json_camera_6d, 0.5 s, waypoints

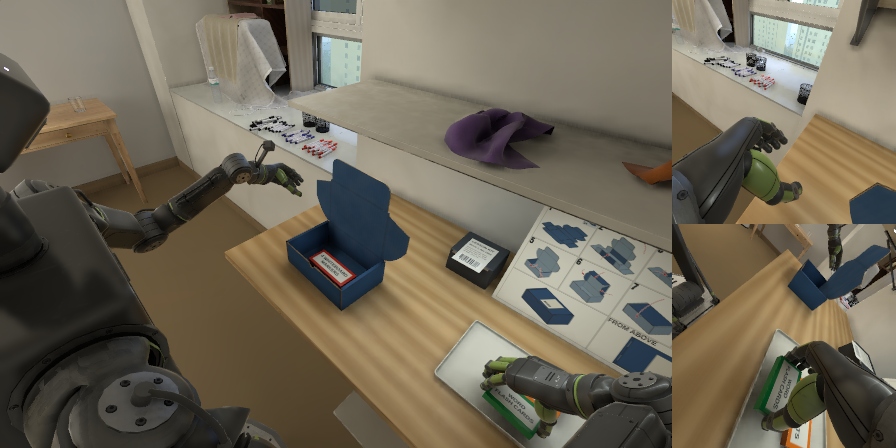R 320 327 563, 6 76 65, -62 -48 62, 86, tips 15 -3 125, 21 99 126, 4 98 125, -12 98 122, -28 94 107. L -120 -120 1003, 72 52 47, 7 61 -79, 60, tips 15 -9 124, 21 -84 126, 4 -84 125, -13 -85 121, -28 -87 109. Base. Camera 1518, 1 -79 -61
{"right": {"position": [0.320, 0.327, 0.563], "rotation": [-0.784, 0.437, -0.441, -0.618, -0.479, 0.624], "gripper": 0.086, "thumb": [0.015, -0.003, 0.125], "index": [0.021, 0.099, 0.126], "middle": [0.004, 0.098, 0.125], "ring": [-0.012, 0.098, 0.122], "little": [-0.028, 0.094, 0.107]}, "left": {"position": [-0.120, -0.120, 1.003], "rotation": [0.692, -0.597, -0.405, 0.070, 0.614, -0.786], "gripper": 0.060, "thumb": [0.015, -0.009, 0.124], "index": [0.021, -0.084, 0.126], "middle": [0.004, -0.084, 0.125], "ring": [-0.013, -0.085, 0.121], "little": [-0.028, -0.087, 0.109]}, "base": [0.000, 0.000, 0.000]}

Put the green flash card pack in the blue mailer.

{"right": {"position": [0.237, 0.247, 0.595], "rotation": [-0.789, 0.434, -0.435, -0.611, -0.483, 0.626], "gripper": 0.072, "thumb": [0.014, 0.010, 0.126], "index": [0.021, 0.095, 0.127], "middle": [0.004, 0.094, 0.125], "ring": [-0.012, 0.094, 0.122], "little": [-0.027, 0.096, 0.107]}, "left": {"position": [-0.121, -0.121, 1.003], "rotation": [0.692, -0.598, -0.405, 0.070, 0.614, -0.786], "gripper": 0.060, "thumb": [0.015, -0.009, 0.124], "index": [0.021, -0.085, 0.126], "middle": [0.004, -0.084, 0.125], "ring": [-0.012, -0.084, 0.121], "little": [-0.027, -0.087, 0.109]}, "base": [-0.001, 0.000, 0.000]}
